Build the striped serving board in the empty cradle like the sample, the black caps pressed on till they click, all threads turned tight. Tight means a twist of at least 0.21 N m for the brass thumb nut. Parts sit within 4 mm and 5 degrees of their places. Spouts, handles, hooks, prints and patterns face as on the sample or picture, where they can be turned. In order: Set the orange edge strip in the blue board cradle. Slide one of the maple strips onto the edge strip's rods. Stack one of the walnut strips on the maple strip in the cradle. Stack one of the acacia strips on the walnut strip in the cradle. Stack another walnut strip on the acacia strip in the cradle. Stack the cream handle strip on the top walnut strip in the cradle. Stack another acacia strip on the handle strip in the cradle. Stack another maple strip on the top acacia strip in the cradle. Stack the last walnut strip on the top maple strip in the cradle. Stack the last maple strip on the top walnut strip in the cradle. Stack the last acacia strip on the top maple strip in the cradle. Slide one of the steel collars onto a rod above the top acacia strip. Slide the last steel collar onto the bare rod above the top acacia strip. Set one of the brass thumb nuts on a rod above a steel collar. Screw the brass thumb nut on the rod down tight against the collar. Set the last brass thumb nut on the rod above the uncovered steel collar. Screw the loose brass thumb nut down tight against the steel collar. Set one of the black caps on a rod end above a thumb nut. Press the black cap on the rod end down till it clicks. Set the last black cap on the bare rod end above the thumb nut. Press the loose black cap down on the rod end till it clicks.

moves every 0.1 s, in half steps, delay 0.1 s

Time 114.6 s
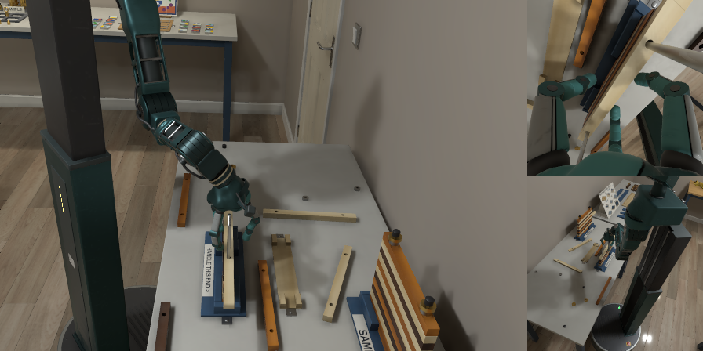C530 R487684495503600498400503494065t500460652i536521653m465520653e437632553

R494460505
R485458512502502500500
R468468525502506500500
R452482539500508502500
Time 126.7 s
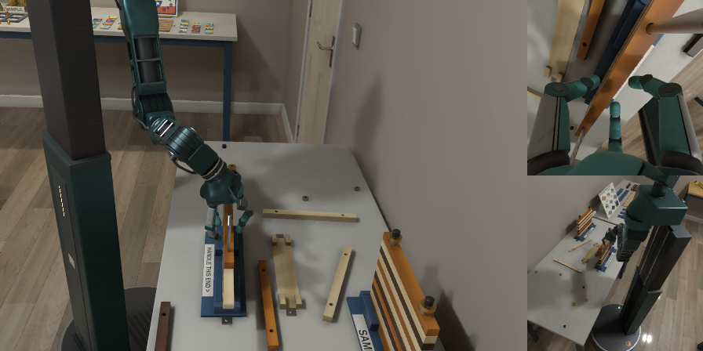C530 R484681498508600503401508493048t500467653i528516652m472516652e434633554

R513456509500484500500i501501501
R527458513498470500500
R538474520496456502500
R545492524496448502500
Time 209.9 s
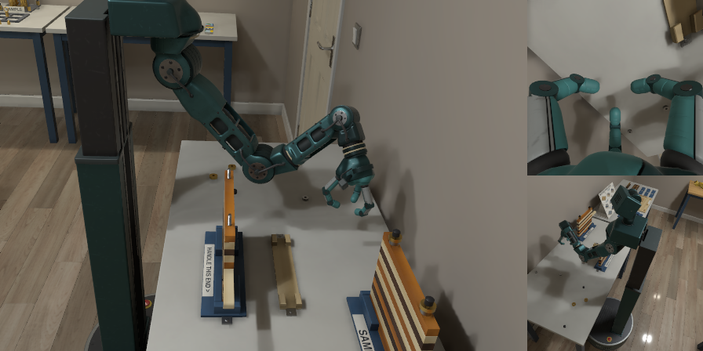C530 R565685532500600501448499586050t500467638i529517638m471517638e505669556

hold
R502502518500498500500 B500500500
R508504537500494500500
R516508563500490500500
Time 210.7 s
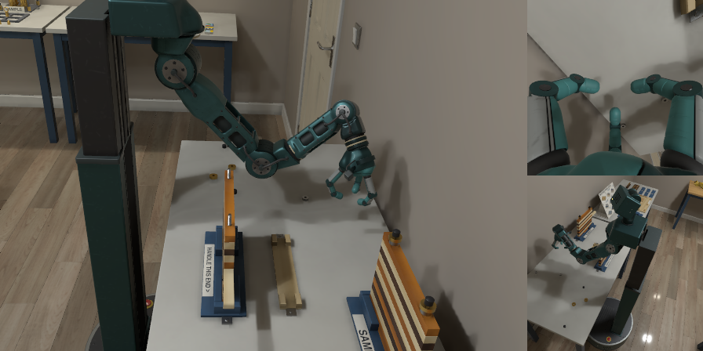C530 R570688551500600500440500580050t500467638i529517638m471517638e506669566

R529516624500480500500
R528516622500482498500
R528518620502482498500
R528520618502480498500
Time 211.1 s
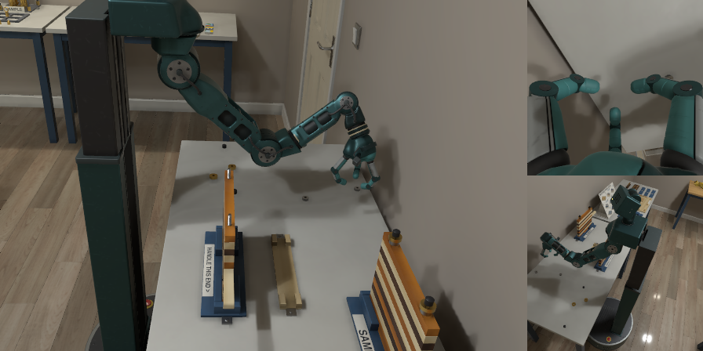C530 R577692578500600500429500570050t500467638i529517638m471517638e508666579

R530526616502480498500
R532528601500482500500
R534530579500486500500
R527536550502490500500
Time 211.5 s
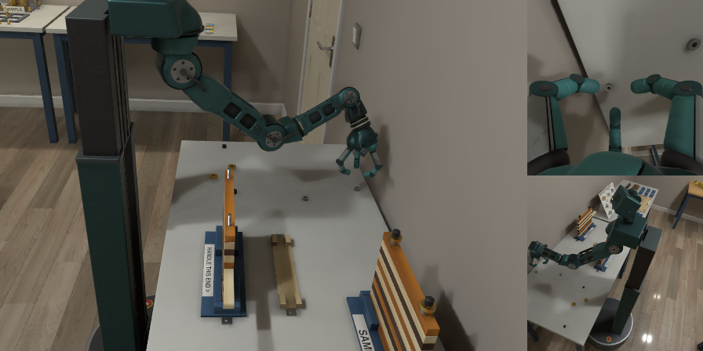C530 R583697603500600499419500559050t500467638i529517638m471517638e511659591

R517542526502494500500
R507538511
R502528502
R502516500
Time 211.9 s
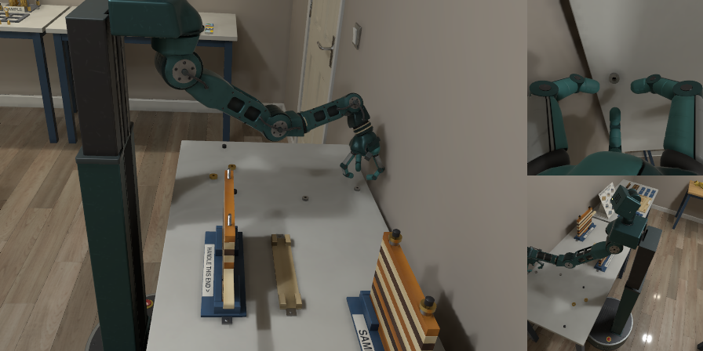C530 R588705611499600500416499555050t500467638i529517638m471517638e513654595

hold
hold
R500498498
R500500498500498500500
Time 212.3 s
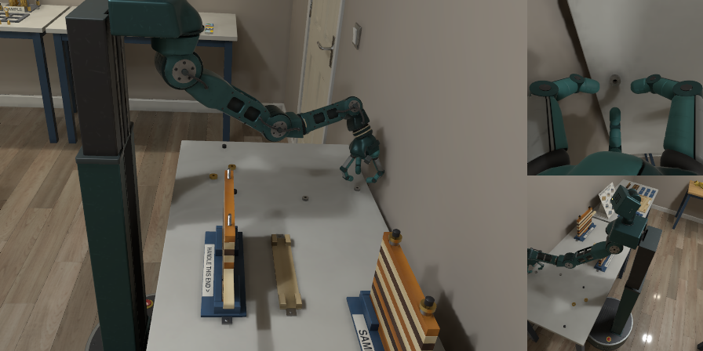C530 R588707611500600500417500555050t500467638i529517638m471517638e513655594

hold
hold
Rt500503498i498499498m502499498
Rt500505498i496498498m504498498
Ri496498499m504498499
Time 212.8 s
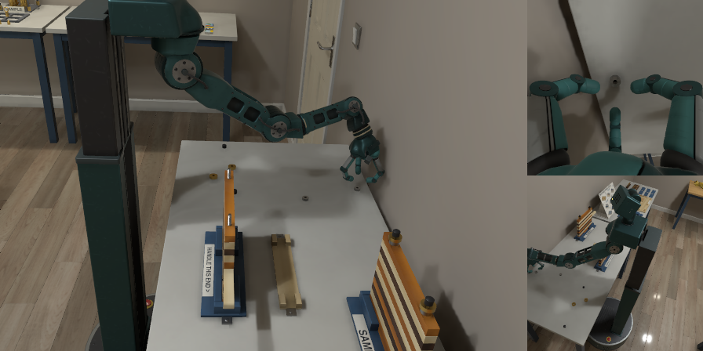C530 R588707611500600500416500554048t500468637i528516637m472516637e513655594

Rt500502500i496498500m504498500
Ri496498500m504498500
Rt500502500
Rt500503499i499499499m502499499
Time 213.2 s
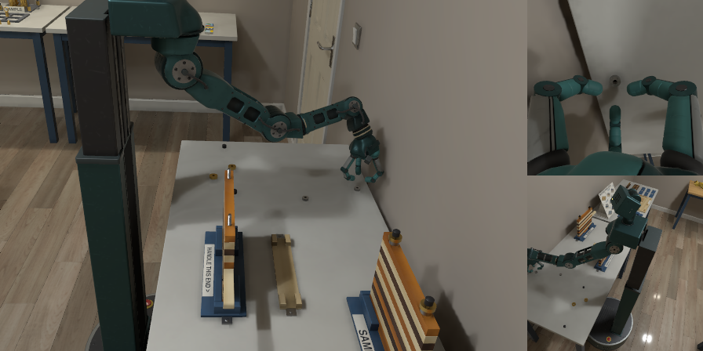C530 R588707611500600500416500554038t500471637i523513636m477514637e513655594

Rt500506498i496497497m505497497
R500502500t500499500i499500500m501499500
R500516500t500501499i496498499m504497498
R500534500t500499501i501501502m498501501
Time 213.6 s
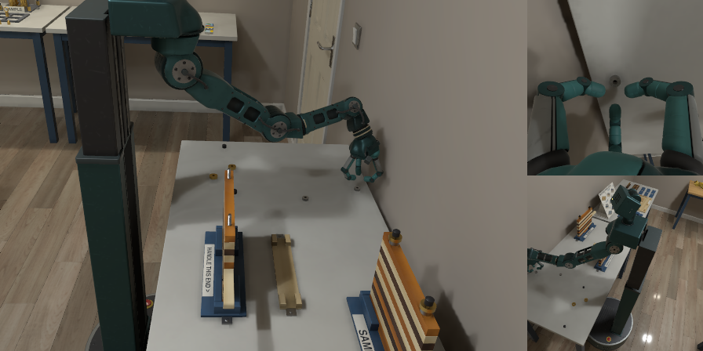C530 R588709611500600500416500554032t500474635i521512635m480512635e513655594

R500540498m498501501
R500538498500502498500
R500532500
R498524502500500500500
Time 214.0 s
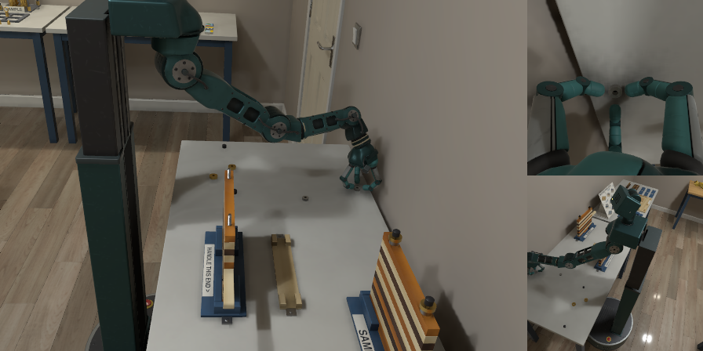C530 R588717611500600500416500555034t500474636i521512636m478513636e512655594

R500510500
R500502500
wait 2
Rt500505500i496498500m504498500
hold
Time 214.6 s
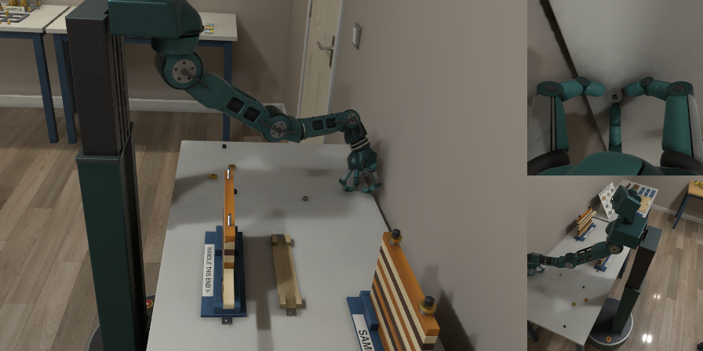C530 R588718611500600500416500555034t500475636i521512636m478513636e513655594

Rt500505500i496498500m504498500
Rt500503500i496498500m504498500
Rt500503500i496498500m504498500
Rt500503500i496498500m504498500
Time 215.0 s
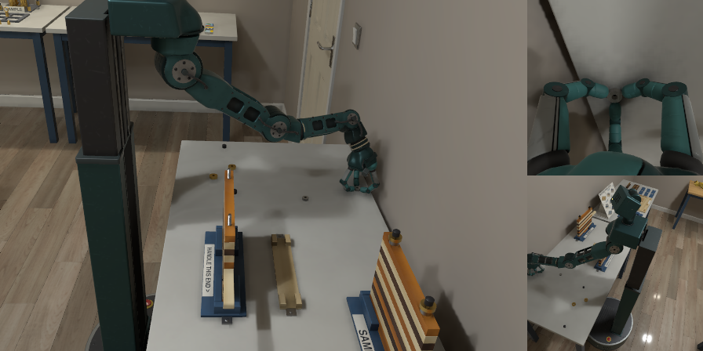C530 R588718611500600500416500555021t500481636i516509636m484509636e513655594

Rt500503500i496498500m504498500
Rt500501500i500500501m504498500
Rt500500499i498499499m502499499
Rt500502498i496498497m504498497
Rt500504497i493496495m506497495
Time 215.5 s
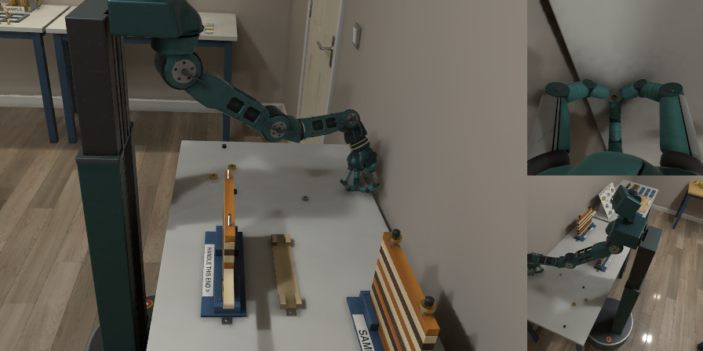C530 R588718611500600500416500555017t500482636i514508636m486508636e513655594

Ri494496496m505497496
R500492500i495497497
R500478500
R498458500
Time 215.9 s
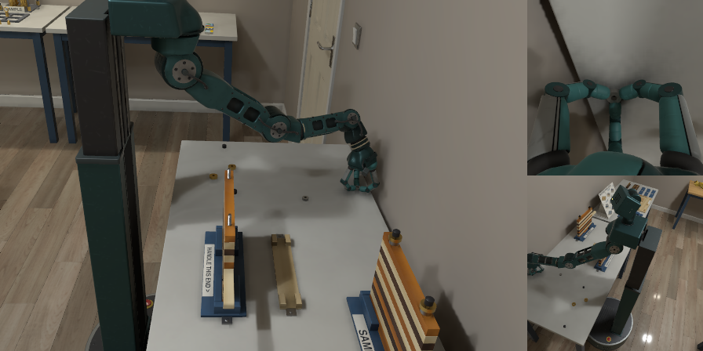C530 R588717611500600500416500555016t500483635i513508635m486508635e512655594

R492438501500500498500
R484422502500498498500
R478412504500496498500
R483402508500492500500
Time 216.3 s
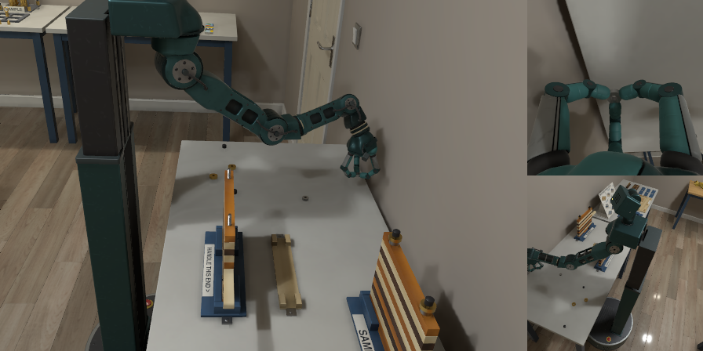C530 R585700611502600500416502554016t500483635i513508635m486508635e510658594

R495390509500488502500
R501384512500484504500
R501384512498484504500
R497384512498484502500
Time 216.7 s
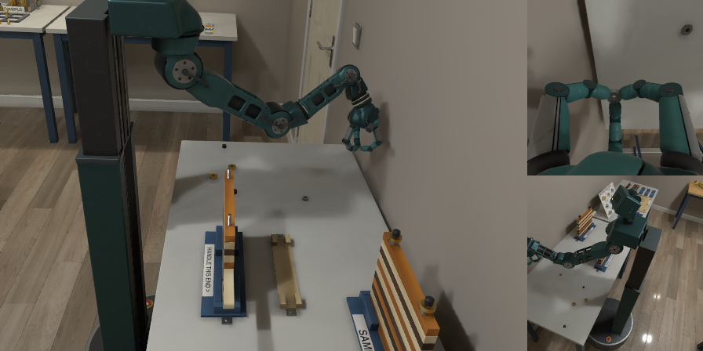C530 R584675614500600500410500544016t500483635i513508635m486508635e515650597

R491384511500486502500
R489390511500486500500
R491400509500488500500
R491414509500490500500
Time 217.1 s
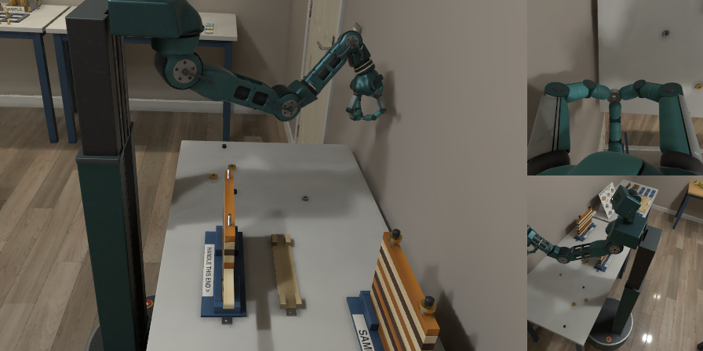C530 R582654616500600500406501535016t500483635i513508635m486508635e519640600

R493430507500492500500
R494448505500494502500
R498466502500496502500
R498482500500498500500
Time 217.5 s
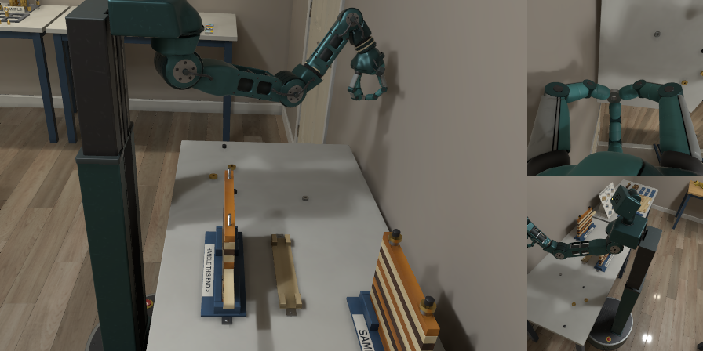C530 R581640617500600500405500530016t500483635i513508635m486508635e522630602

R500492500
hold
hold
hold
B499500498
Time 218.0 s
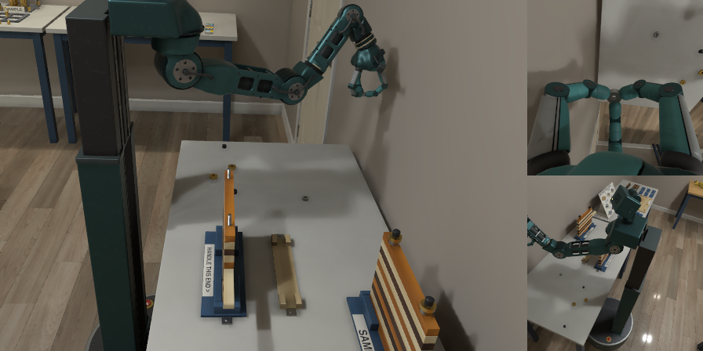C530 R581638617500600500404500529016t500483635i513508635m486508635e523628603

Ri496496497m504496497 B498500493
Ri496496497m504496497 B495500484
Ri496496497m504496497 B492500475
R498498496i496496497m504496497 B490500467
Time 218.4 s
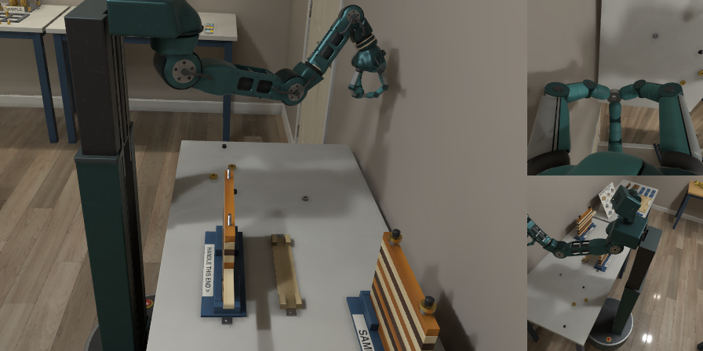C530 R581638614500600500405500532016t500483635i513508635m486508635e522628601

R498498496i496496497m504496497 B488500459
Ri496496497m504496497 B485501453
R500500498i496496497m504496497 B483501446
Ri496496497m504496497 B482501441
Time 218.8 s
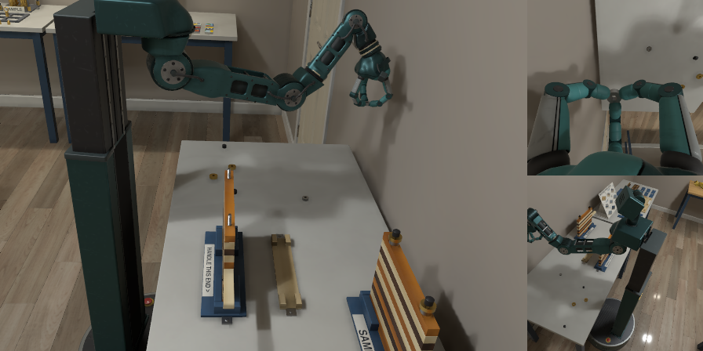C530 R580638592500600500410500545016t500483635i513508635m486508635e520628585

Ri496496497m504496497 B480501435
Ri496496497m504496497 B478502430
R500500498i496496497m504496497 B476502425
Ri496496497m504496497 B476502423
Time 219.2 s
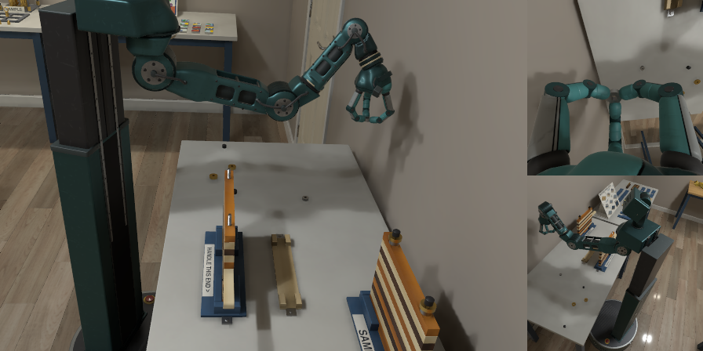C530 R573638561500600500421500562016t500483635i513508635m486508635e512629566

Ri496496497m504496497 B475502421
Ri496495497m504496497 B475502420
Ri496495497m504496497 B474502419
Ri496495497m504496497 B474502418
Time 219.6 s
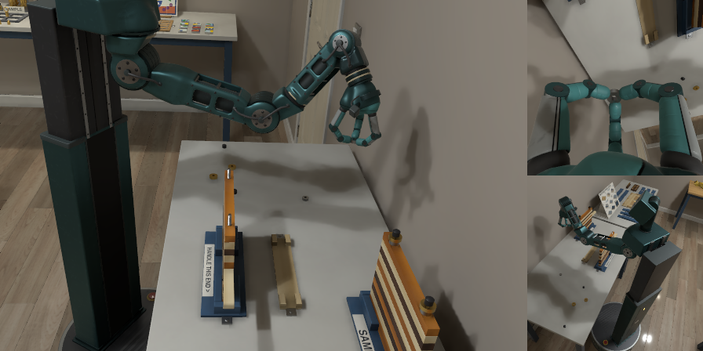C530 R559638530500600500436500577016t500483635i513508635m486508635e503629550

Ri496495497m504496497 B474502419
Ri496495497m504496497 B475502421
Ri496495497m504496497 B476502424
Ri496495497m504496497 B477502428
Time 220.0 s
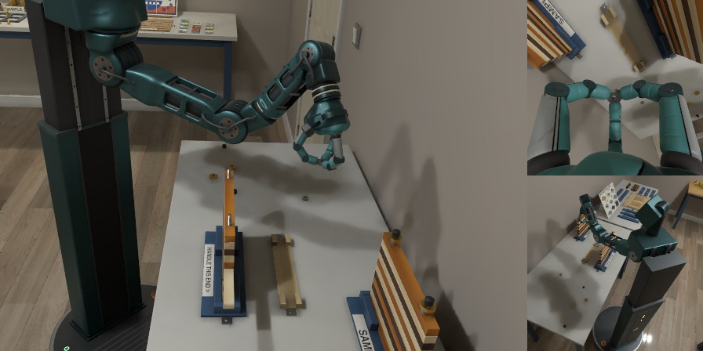C530 R535638500500600500457500590016t500483635i513508635m486508635e485629533

Ri496495497m504496497 B479502433
Ri496495497m504496497 B480502437
Ri496495497m504496497 B482502442
R502498502i496495497m504496497 B483501449
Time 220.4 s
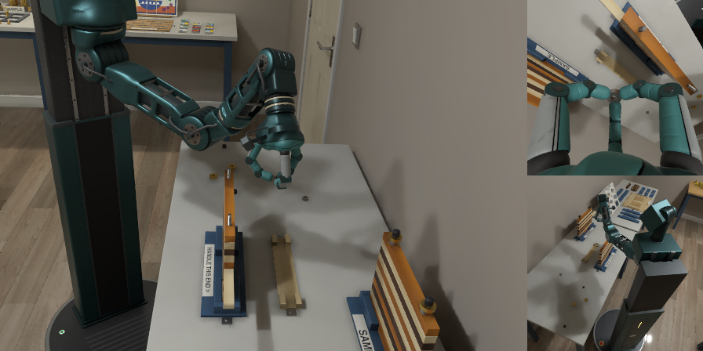C530 R509638479500600500478500597016t500483635i513508635m486508635e467629522

Ri496495497m504495497 B486501457
R502500502i496495497m504495497 B488501463
Ri496495497m504495497 B490501469
R502502500i496495497m504495497 B493501477
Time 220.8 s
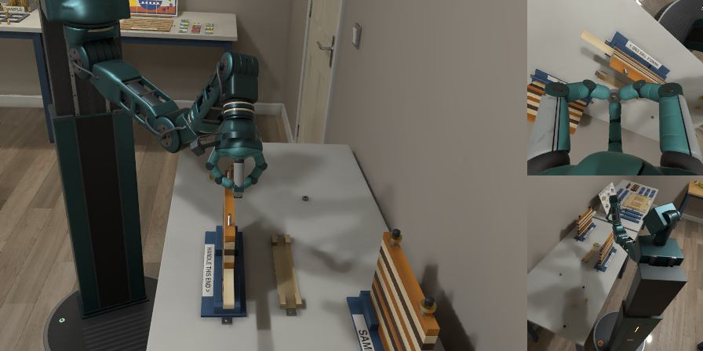C530 R490638469500600500491500600016t500483635i513508635m486508635e455628517

Ri496495497m504495497 B496501485
Ri496495497m504495496 B498501493
Ri496495497m504495496
R502500500i496495497m504495496
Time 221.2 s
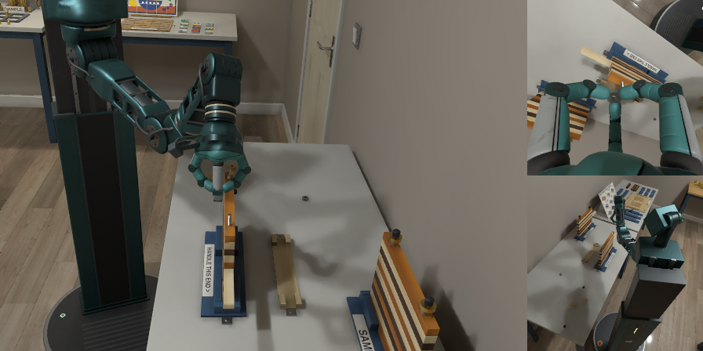C530 R483638466500600500496500600016t500483635i513508635m486508635e450628516

Ri496495497m504495497
Ri496495497m504495497
Ri496495497m504495497
Ri496495497m504495497
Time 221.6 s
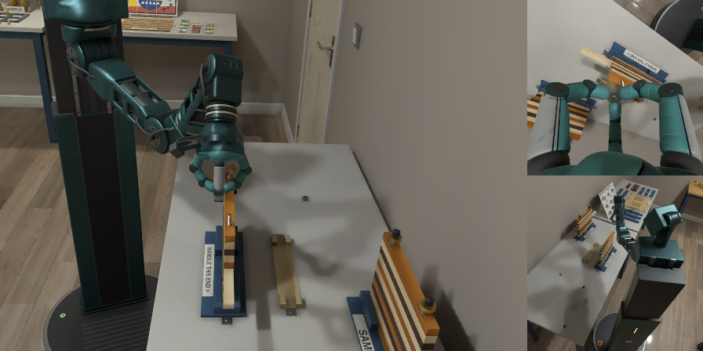C530 R483638467500600500496500600016t500483635i513508635m486508635e450628516

Ri496495497m504495496
Ri496495497m504495496
Ri496495497m504495496
Ri496495497m504495497 B500500500
R503504508500494500500i496495497m504495497
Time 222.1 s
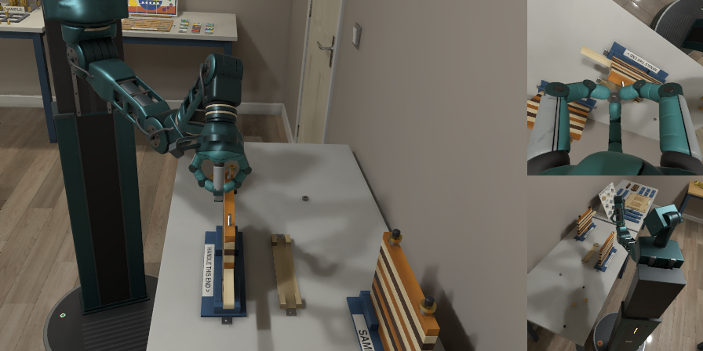C530 R483638466500600500496500600016t500483635i513508635m486508635e450628516

R508512515500486500500i496495497m504495497
R515522527500476500500i496495497m504495496
R520528534500468500500i497495497m504495496
R518534534500468500500i497495497m504495496
